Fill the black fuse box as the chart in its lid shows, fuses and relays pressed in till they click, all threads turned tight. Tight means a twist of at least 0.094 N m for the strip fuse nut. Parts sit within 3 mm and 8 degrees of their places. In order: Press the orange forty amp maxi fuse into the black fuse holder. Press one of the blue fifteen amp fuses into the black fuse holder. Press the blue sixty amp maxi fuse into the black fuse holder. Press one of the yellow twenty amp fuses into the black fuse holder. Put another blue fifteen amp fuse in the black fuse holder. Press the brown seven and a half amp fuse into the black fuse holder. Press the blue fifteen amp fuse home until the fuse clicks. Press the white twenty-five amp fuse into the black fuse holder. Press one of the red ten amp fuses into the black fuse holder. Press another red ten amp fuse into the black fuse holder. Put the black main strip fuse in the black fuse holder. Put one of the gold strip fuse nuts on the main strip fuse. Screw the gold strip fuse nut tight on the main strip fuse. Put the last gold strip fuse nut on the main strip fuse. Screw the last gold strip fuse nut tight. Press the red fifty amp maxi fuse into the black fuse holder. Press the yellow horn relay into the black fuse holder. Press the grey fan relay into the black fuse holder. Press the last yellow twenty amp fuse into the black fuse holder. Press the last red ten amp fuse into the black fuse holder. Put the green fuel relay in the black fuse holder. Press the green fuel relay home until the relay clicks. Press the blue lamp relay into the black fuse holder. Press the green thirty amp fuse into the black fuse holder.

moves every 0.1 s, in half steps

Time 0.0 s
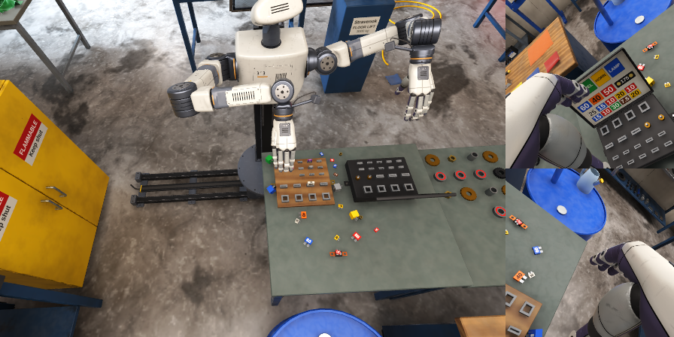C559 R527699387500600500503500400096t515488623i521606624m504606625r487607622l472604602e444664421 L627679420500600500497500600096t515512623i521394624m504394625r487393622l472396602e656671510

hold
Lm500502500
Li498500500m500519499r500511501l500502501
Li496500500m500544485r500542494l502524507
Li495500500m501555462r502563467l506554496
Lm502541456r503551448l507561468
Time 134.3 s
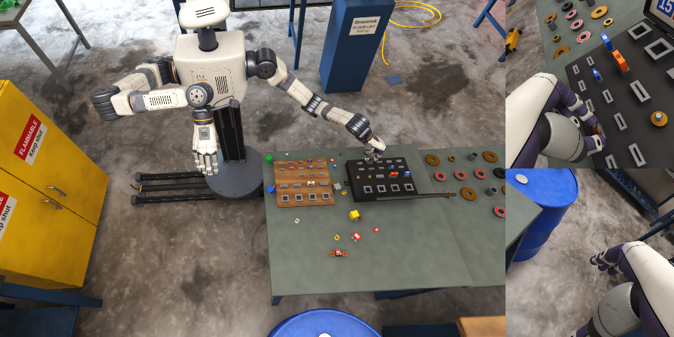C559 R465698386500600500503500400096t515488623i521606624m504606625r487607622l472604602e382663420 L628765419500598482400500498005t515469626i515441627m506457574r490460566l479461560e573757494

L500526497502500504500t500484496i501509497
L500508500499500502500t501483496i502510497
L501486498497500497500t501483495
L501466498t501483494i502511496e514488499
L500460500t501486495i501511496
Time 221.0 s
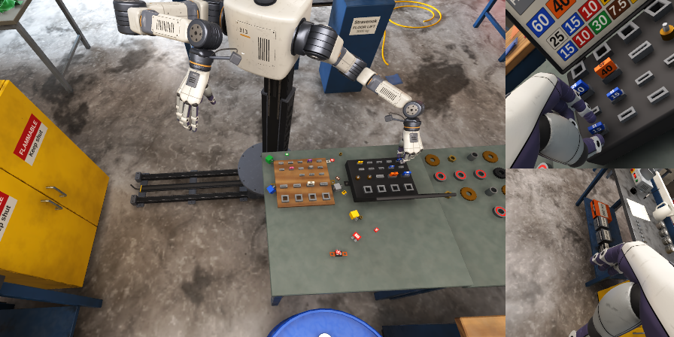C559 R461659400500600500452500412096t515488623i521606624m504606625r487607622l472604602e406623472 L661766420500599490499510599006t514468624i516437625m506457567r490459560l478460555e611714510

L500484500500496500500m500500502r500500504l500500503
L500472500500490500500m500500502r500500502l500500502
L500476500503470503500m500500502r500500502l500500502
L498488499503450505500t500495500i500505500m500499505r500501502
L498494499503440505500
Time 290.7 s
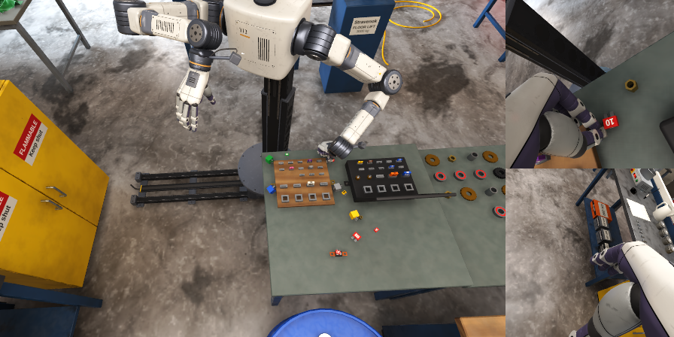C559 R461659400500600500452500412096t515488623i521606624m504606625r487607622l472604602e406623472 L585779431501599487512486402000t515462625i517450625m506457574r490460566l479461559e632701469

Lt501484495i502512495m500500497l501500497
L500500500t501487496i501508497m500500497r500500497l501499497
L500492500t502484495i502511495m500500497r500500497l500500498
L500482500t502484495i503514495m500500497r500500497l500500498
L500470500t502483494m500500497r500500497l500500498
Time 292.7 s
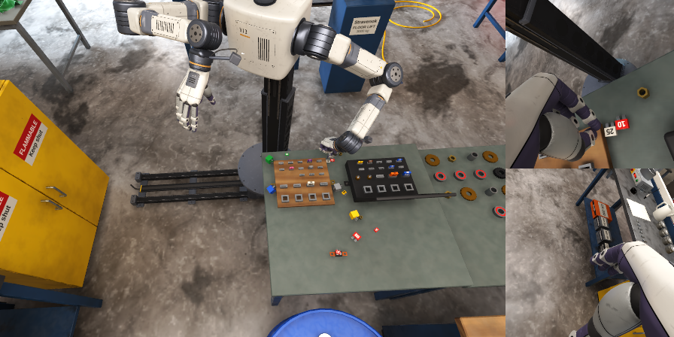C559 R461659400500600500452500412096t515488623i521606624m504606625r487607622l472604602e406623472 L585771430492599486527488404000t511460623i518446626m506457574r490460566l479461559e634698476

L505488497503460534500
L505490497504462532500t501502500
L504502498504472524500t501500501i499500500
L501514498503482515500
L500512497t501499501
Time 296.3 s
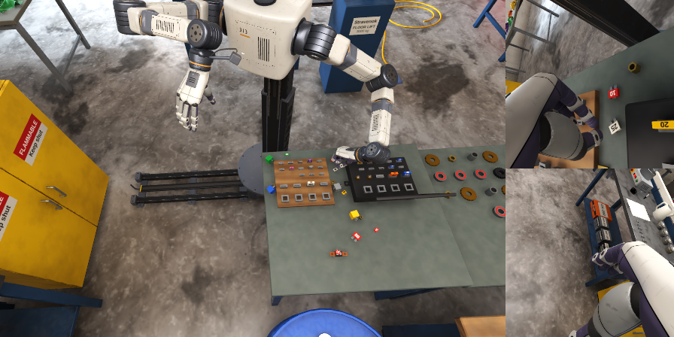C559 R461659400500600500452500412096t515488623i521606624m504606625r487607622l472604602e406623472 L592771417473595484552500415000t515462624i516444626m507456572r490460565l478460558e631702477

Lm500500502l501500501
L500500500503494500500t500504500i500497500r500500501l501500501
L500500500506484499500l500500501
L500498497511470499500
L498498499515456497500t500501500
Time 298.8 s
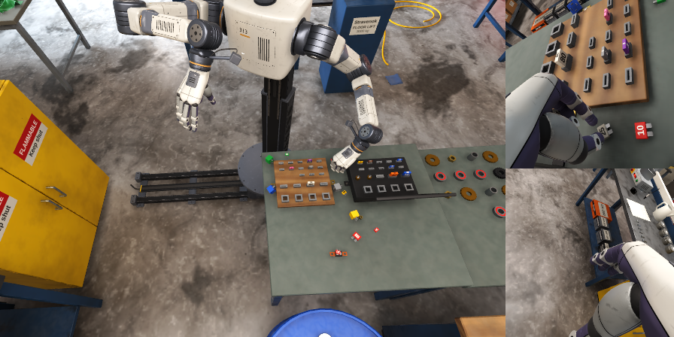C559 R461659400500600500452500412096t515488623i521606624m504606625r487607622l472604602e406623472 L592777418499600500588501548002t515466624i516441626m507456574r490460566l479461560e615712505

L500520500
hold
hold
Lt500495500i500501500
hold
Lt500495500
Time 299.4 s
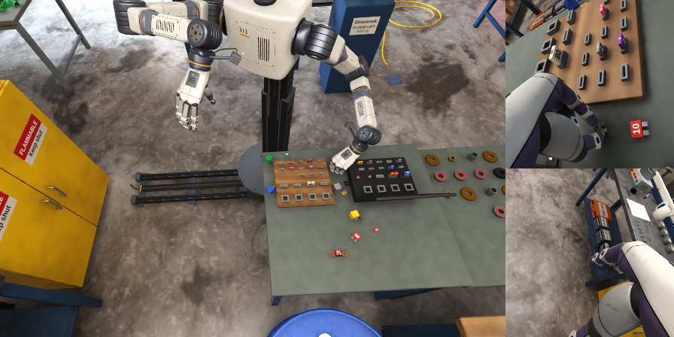C559 R461659400500600500452500412096t515488623i521606624m504606625r487607622l472604602e406623472 L591779418499600499588501548001t515464625i516441626m507456574r490460566l479461560e614714505

Lt500494500
Lt500494500
L502502501t501496499i501505499
Lt501492497i501510497m500500498r500500499l500500499
Lt502487495i502516495m500500497r500500497l501500497
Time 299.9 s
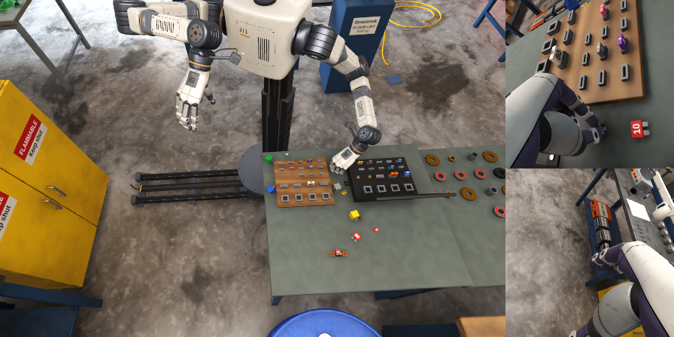C559 R461659400500600500452500412096t515488623i521606624m504606625r487607622l472604602e406623472 L591779418499600499588501548000t515459624i516443626m507456574r490460566l479461560e614714505

L500502500t502486494i503516494m500500497
L500494500m500500497r500500497l501499497
L502484501m500500497r500500497l501500497
L502470501t502486495i501515494m500500497r500500497l500500498
L500462500m500500497r500500497l500500498
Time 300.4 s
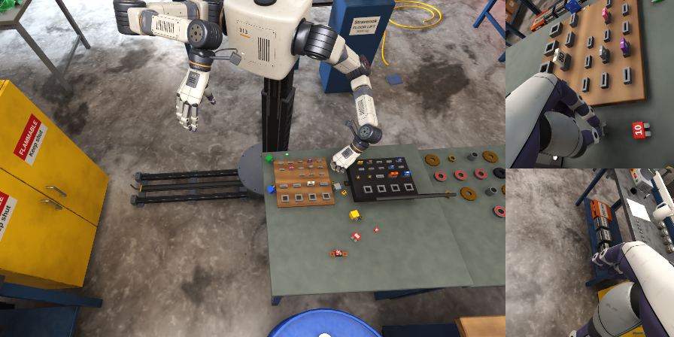C559 R461659400500600500452500412096t515488623i521606624m504606625r487607622l472604602e406623472 L592776418499600500588501548000t514459624i518444626m507456569r491460561l479461555e615712506

L500474500
Lm500500497r500499497l500499498
hold
Lm500500497l500499498
L498496499r499499499
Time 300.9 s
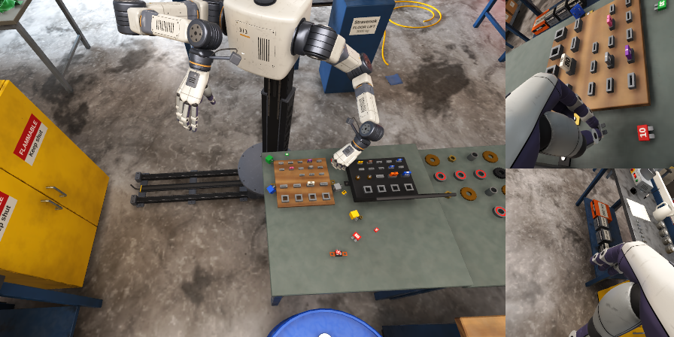C559 R461659400500600500452500412096t515488623i521606624m504606625r487607622l472604602e406623472 L592773418500600500588501548000t513460624i516444626m507456565r491459557l479460552e616711506

L495480496500496500500
L489464488500490500500m500499499r499499499l500499499
L467470462500482500500
L440482434500476500500
L426494417500476500500r500498499e474552434
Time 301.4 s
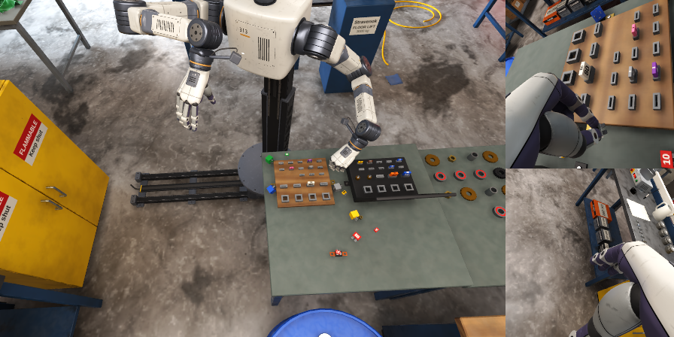C559 R461659401500600500452500412096t515488623i521606624m504606625r487607622l472604602e406623472 L585767410499600500582501558000t513460624i516444626m507455563r490458556l478458551e615714502

L421498411501476498500e463558425
L421500413500474500500e456556422
L420498415500474500500e450552422
L421498416500474500500e442548420
L421498413498474499500e432544420
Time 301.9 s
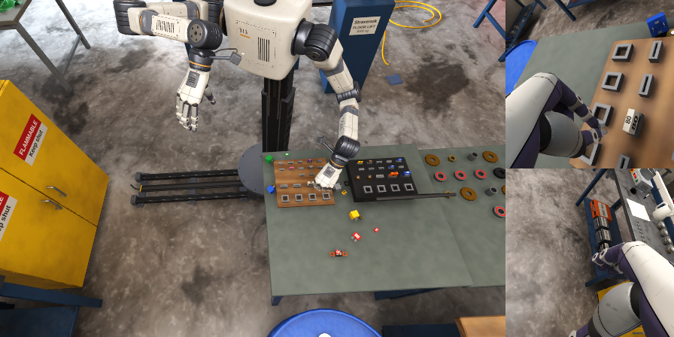C559 R461659400500600500452500412096t515488623i521606624m504606625r487607622l472604602e406623472 L564766386500600501566500575000t513460624i516444626m507455563r490457556l478458551e603729480

L421500413498476499500e424538419
L420500412500476500500
L420502412499474502500
L426510417497474500500
L448536447498478499500
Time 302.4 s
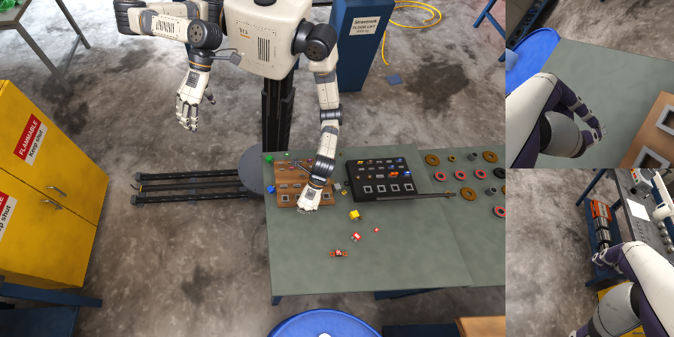C559 R461659400500600500452500412096t515488623i521606624m504606625r487607622l472604602e406623472 L543767363500600500547500589000t513460624i516444626m507455563r490457556l478458551e582736458

L476560475500482500500
L494560495500488500500
L502540501
L503520503
L502508501
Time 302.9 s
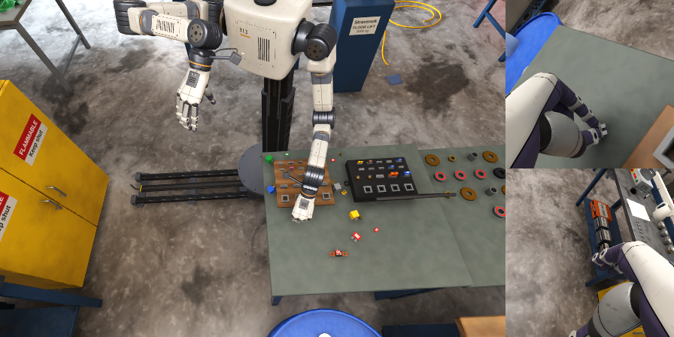C559 R461659400500600500452500412096t515488623i521606624m504606625r487607622l472604602e406623472 L540779359500600501538499592000t514460624i516444626m507455563r490457556l478458551e576738458

hold
hold
hold
L502502501
Lt503491496i502510496m500500502r500501502l500501501
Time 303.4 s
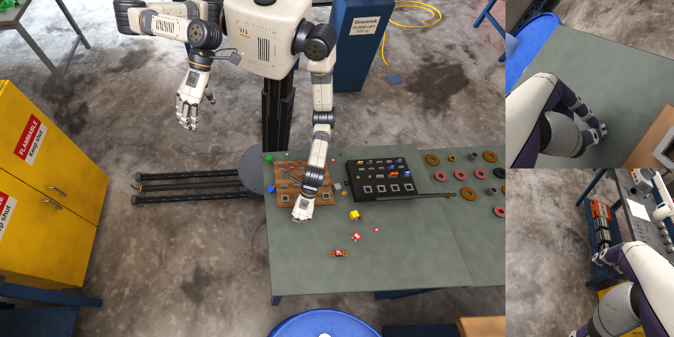C559 R461659400500600500452500412096t515488623i521606624m504606625r487607622l472604602e406623472 L540779359500600500538500592000t514460624i516444626m507455563r490457556l478458551e576738458

Lt502500499i500501499m500503505r500503506l501502505
Lt501506500i499495500m500501509r500502507l500501505
Lt501507500i499494500l501501507
Lm499500505r500500502
Lm499500502r500500502l501501503
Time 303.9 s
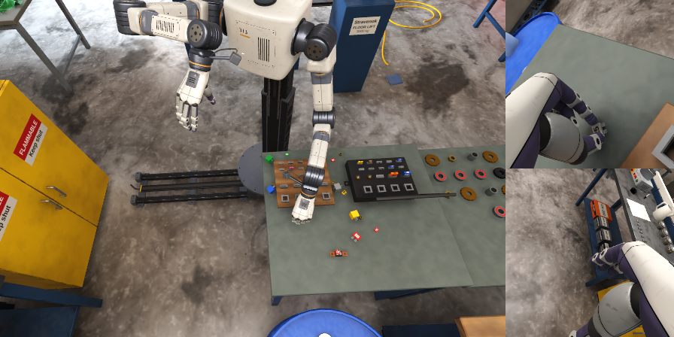C559 R461659400500600500452500412096t515488623i521606624m504606625r487607622l472604602e406623472 L541779360500600500538499592002t515466624i516440625m507456572r490459563l479460558e576738459

Lt500501500m500500502r500500502
L500496500r500500502
L500482500m500500501r500500502
L503470497502500504500
L505470488511502522500
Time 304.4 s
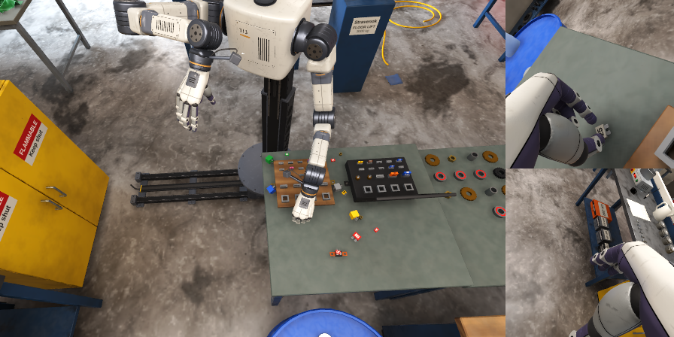C559 R461659400500600500452500412096t515488623i521606624m504606625r487607622l472604602e406623472 L541776359499600501538499592005t515468624i516439625m506457574r490459566l479461559e577737458

L509480479521506538500e512488461
L515486473526508547500t500496499i500504499m500500499r500500499
L515490473527508551500t500498500i500502500m500500499r500501500
L513492475525508552500t500496499i500504499
L512492476522506549500t501492498i501507498m500500497r500500497l500500498
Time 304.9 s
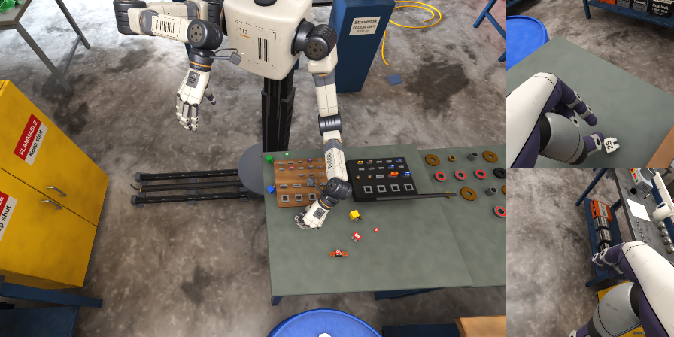C559 R461659400500600500452500412096t515488623i521606624m504606625r487607622l472604602e406623472 L542772354460589522545498589001t515465624i516441625m506457574r490460566l479461559e580733445

L507500482516504537500t500499500i500501500m500500501r500499500l500499500
L503508490511504525500t500496499i500504499m500500499r500500499l500500499
L501510496t500503501i500497501m500500502r500500502l500500501
Lt499504501i499496501
hold
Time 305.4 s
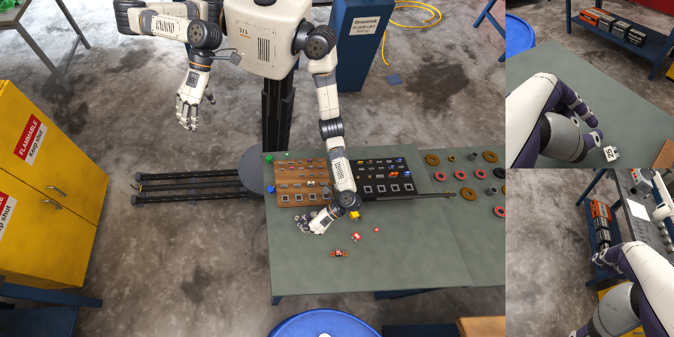C559 R461659400500600500452500412096t515488623i521606624m504606625r487607622l472604602e406623472 L543772352444577531548500588000t515463623i516443624m506457574r490460566l479461559e579730438

Lt500503501
L500502503500498500500
L500508513
L498516524500496500500
L499526533500496500500
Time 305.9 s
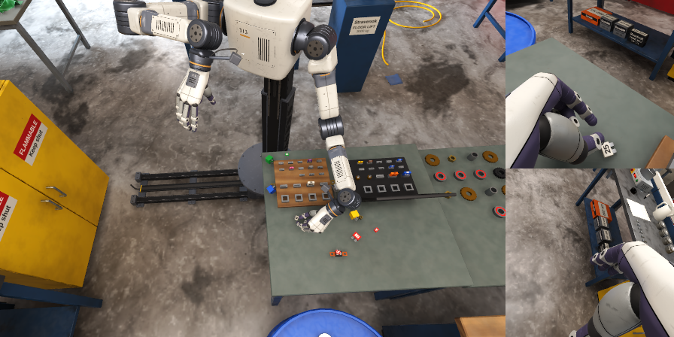C559 R461659400500600500452500412096t515488623i521606624m504606625r487607622l472604602e406623472 L543774354443577530546500589002t515466624i516441625m506456574r490460566l479461559e579732441

L497530534500496500500
L498528522
L498524509
L501514498
L501506498
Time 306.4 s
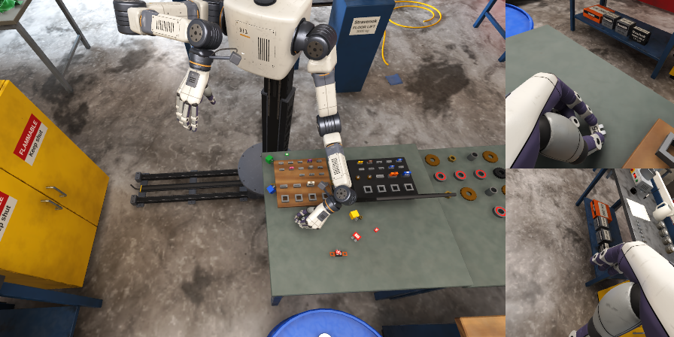C559 R461659400500600500452500412096t515488623i521606624m504606625r487607622l472604602e406623472 L542780359443577529545500589002t515466624i516441625m506456574r490460566l479461559e578734446

hold
Li500503501
hold
Li501505500
Li501506499
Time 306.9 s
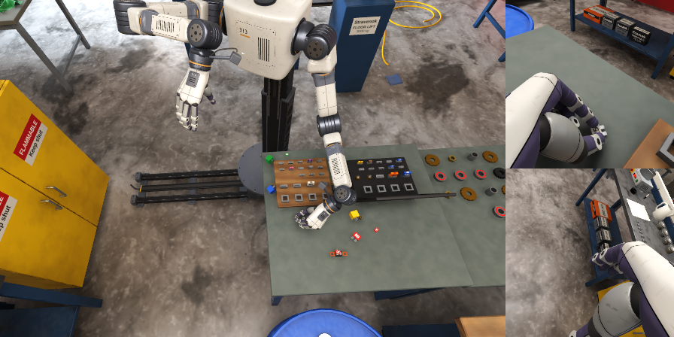C559 R461659400500600500452500412096t515488623i521606624m504606625r487607622l472604602e406623472 L542780359443577529545500589001t516467624i516444626m506456574r490460566l479461559e579734446

Lt500494499i501506498r500500499
Lt500488497i501510496m500500497r500500497l500500498
L500502500t500485495i502512495l501500497
L500494500m500500497r500500497
L500482500m500500497r500500497l501499497
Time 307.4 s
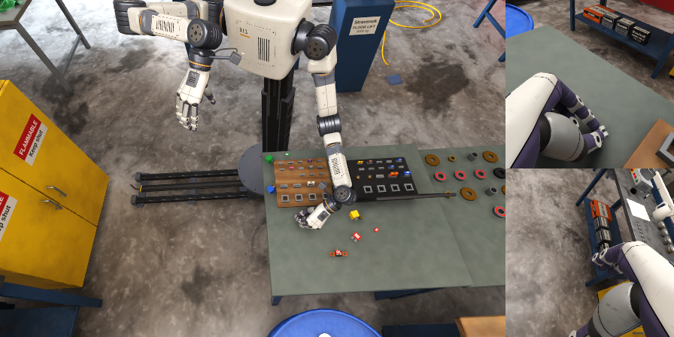C559 R461659400500600500452500412096t515488623i521606624m504606625r487607622l472604602e406623472 L542779359443577529545500589000t516464624i517447625m506456571r490460563l479461557e579734446

L500468497t501489496i502511496m500500497r500500497
L500464500t501493498i501506498m500500497r500500497l500500498
L500476500t501495499i501505498m500500497r500500497l500500498
L500492500m500500497r500499498
L500498500l500499499
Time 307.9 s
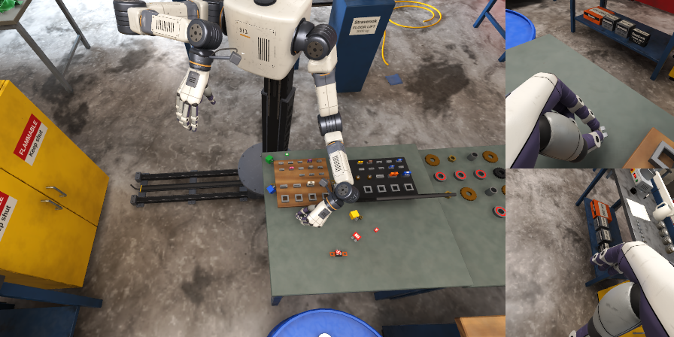C559 R461659400500600500452500412096t515488623i521606624m504606625r487607622l472604602e406623472 L542773359443577529545500589000t515464624i517448625m506456566r490460559l479460553e580734447

L500500500m500499498r500498499
L500498500499500502500
L499484502488502498500
L501468506477508494500
L506454515462514489500
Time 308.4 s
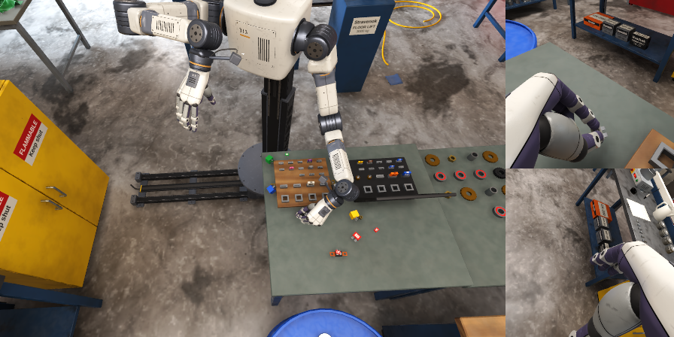C559 R461659400500600500452500412096t515488623i521606624m504606625r487607622l472604602e406623472 L542770359445580524547506588000t515464624i517448625m506455565r490458558l479459553e581734449

L514450524450518485500e516510552
L524462540446520481500t501494498i501505498e521510569
L535476555445522478500t501492497i501507497l500499499e529508584
L542488566447524476500t501491497i501508497m500500499r499499499e533502592
L543496567448524475500t501489496i501510496l500499499
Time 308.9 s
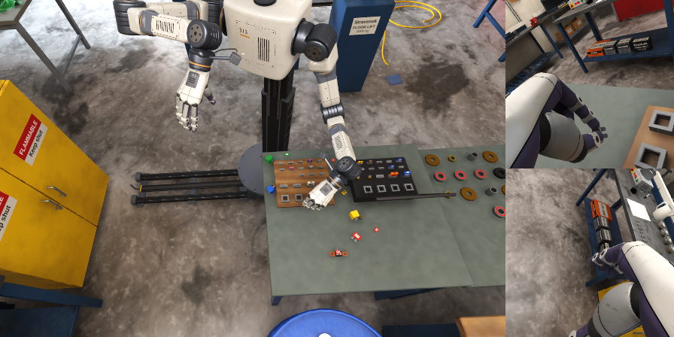C559 R461659400500600500452500412096t515488623i521606624m504606625r487607622l472604602e406623472 L550761370464593489567534567000t515464624i517447625m506455564r490458557l478458552e587736469

L543502567454522474500t502488496i502511496r500499499l500500499
L543502564456522471500t502487496i502513495m500500499r500500499
L541502563457522470500t502491497i501509497
L541502560460520470500t501493498i500507497e532470587
L539504559463518469500t501495498i500505498e542460581
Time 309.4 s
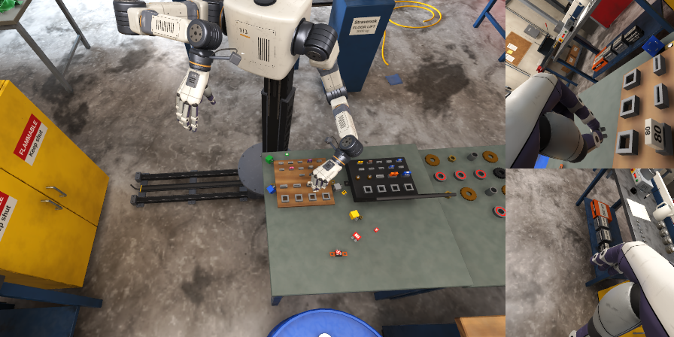C559 R461659400500600500452500412096t515488623i521606624m504606625r487607622l472604602e406623472 L562761386484589457587534537000t514464624i517448625m506455563r490457556l478458551e595731493

L539504556463518469500m500500501r500500501l501500501e548450579
L536508553464516468500e542448574
L533512548467516467500m500500502e537448565
L525520542470514467500e529452553
L518528531472512469500e512466541
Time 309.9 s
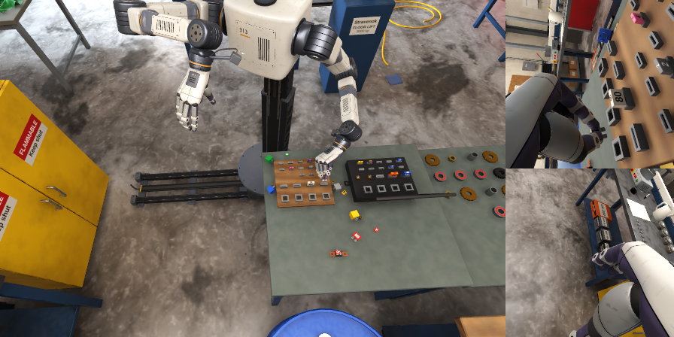C559 R461659400500600500452500412096t515488623i521606624m504606625r487607622l472604602e406623472 L572763399501574432598513516000t514464624i517448625m506455565r490457557l479458552e605718512

L509538518476510475500e505482522
L502544507484506482500e510490503
L502530501e511494496
hold
hold
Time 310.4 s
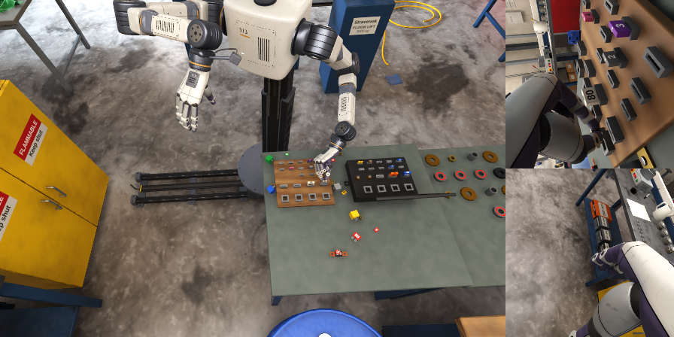C559 R461659400500600500452500412096t515488623i521606624m504606625r487607622l472604602e406623472 L573771401507564424599501510000t514464624i517448625m506455565r490457557l479458552e606715514

hold
hold
hold
L500500497
hold
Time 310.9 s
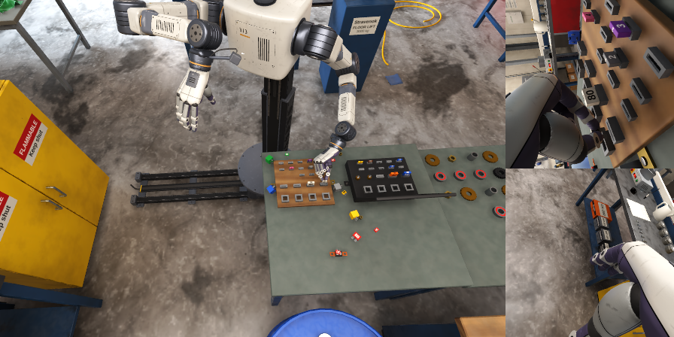C559 R461659400500600500452500412096t515488623i521606624m504606625r487607622l472604602e406623472 L573771401507565424599501510000t514464624i517448625m506455565r490457557l479458552e606715514

L498498499
hold
hold
hold
L502508501499502504500
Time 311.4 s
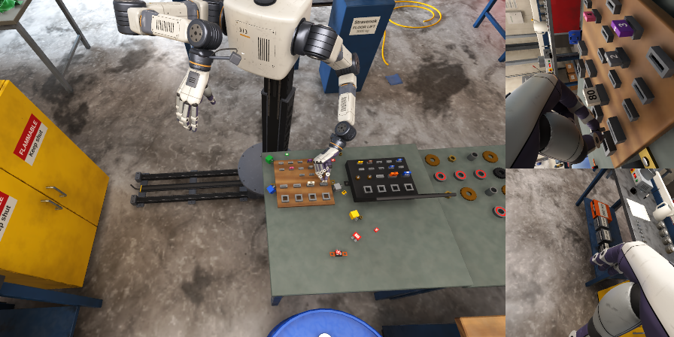C559 R461659400500600500452500412096t515488623i521606624m504606625r487607622l472604602e406623472 L573770400507565424599501510000t514464624i517448625m506455565r490457557l479458552e606715514

L503512503498502509500
L504512501498500509500
L503512500
hold
hold
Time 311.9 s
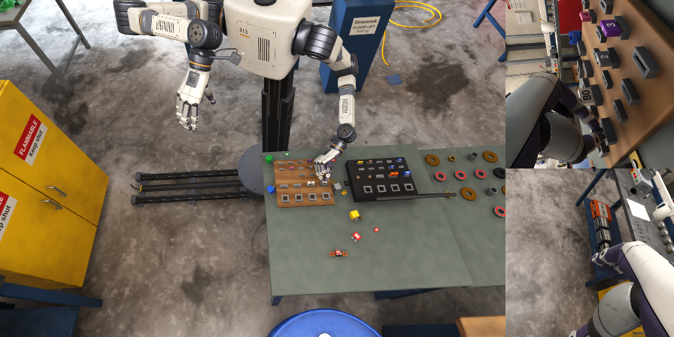C559 R461659400500600500452500412096t515488623i521606624m504606625r487607622l472604602e406623472 L573773401504564423599506510000t514464624i517448625m506455565r490457557l479458552e605716514

L499500502
hold
hold
hold
hold
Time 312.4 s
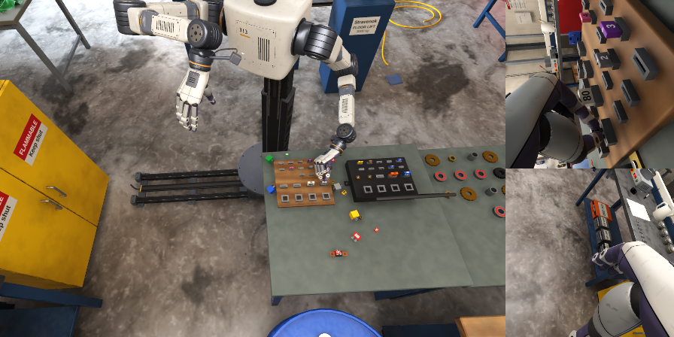C559 R461659400500600500452500412096t515488623i521606624m504606625r487607622l472604602e406623472 L573773401504564423599506510000t514464624i517448625m506455565r490457557l479458552e605716514

hold
hold
L502504501
L502508501r500501501l500501501
Lt501497499i500501499m500500502r500501502
Lt501500500i500496500m500501505r500501504l501503503
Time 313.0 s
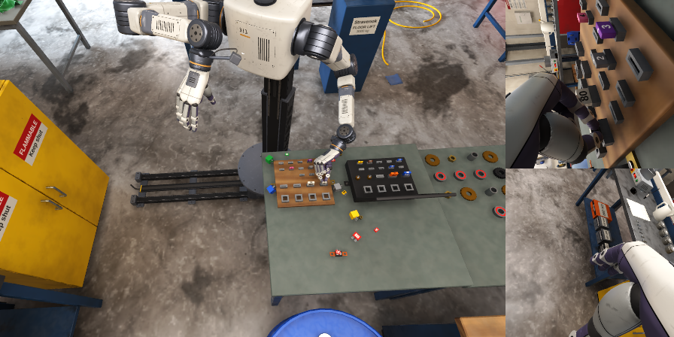C559 R461659400500600500452500412096t515488623i521606624m504606625r487607622l472604602e406623472 L573774401504564423599506510000t514464624i517448625m506455565r490458558l478459553e605716514

Lt501503501i499492501m500501508r500501504l501502506
Lt501504501i499492501l500501505
Lm500501504r500500502
Lm500500502r500500502l500500502
Lr500500502
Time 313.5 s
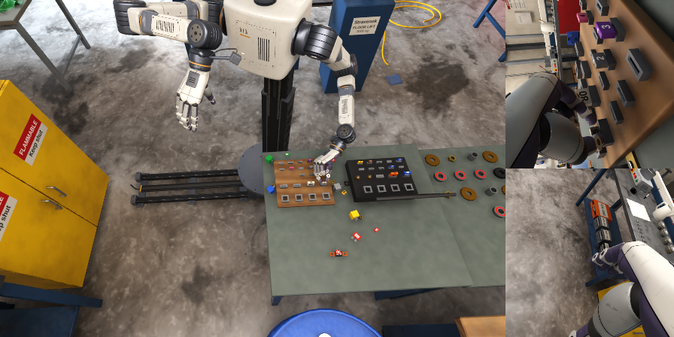C559 R461659400500600500452500412096t515488623i521606624m504606625r487607622l472604602e406623472 L573774401504564423599506510004t515467625i516439626m506457574r490459564l478461559e605716514

L500498500r500500502
L500486500
L500472500r500501501
L500464500r500501501
L500464500
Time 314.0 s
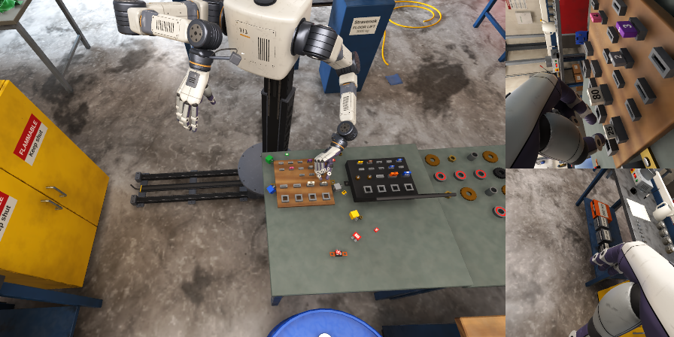C559 R461659400500600500452500412096t515488623i521606624m504606625r487607622l472604602e406623472 L573768401504564423599506510005t515468625i516439626m506456575r490460566l479461560e607714515

L500476500
hold
hold
hold
L501498498505496509500t500501500i500499500
L503496497512488520500
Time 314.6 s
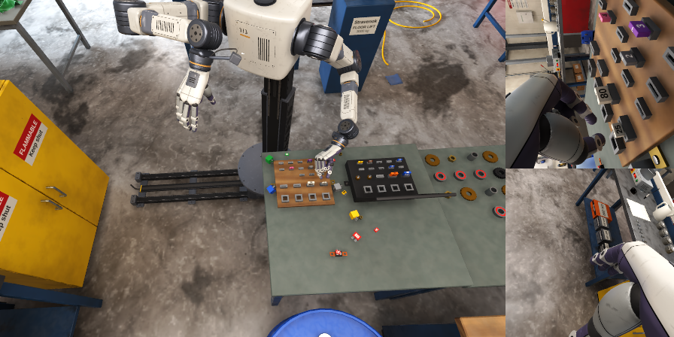C559 R461659400500600500452500412096t515488623i521606624m504606625r487607622l472604602e406623472 L573766401503565424599508511005t515468625i516439626m506456575r490460566l479461560e608713515

L504494495518478531500
L505494494525470539500
L509494492529464543500
L509494492529462543500
L506494492531462541500
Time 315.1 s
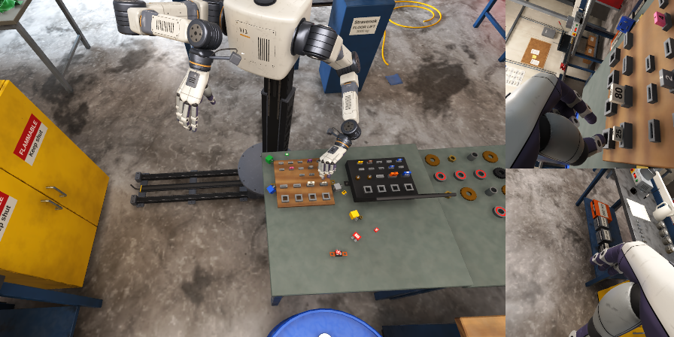C559 R461659400500600500452500412096t515488623i521606624m504606625r487607622l472604602e406623472 L575765400496580440584535542006t515469625i516438626m506456575r490460566l479461560e607714515

L506494492532460537500
L506492492533456535500
L506492492534456534500
L506492492536454532500e480518499
L506496492535454529500e481518495
